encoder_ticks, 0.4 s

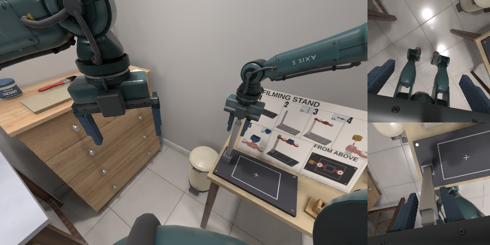R joints -44 137 27 103 -56 61 77, 444 -290 981, -5 5 -100, -72 -70 0, 38. L joints 106 24 -77 109 -69 103 -90, 349 45 1126, 0 0 -100, 0 -100 0, 110. Torso joints 399. Base. Camera 112 -19 1337, 75 -17 -64, -22 -97 0
1550,3607,2358,3222,1411,2739,2926,38,3256,2318,1173,3291,1262,3219,1019,110,399,0,0,2048

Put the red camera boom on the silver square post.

1555,3606,2358,3222,1413,2743,2926,46,3256,2318,1173,3291,1262,3219,1020,110,399,0,0,2048
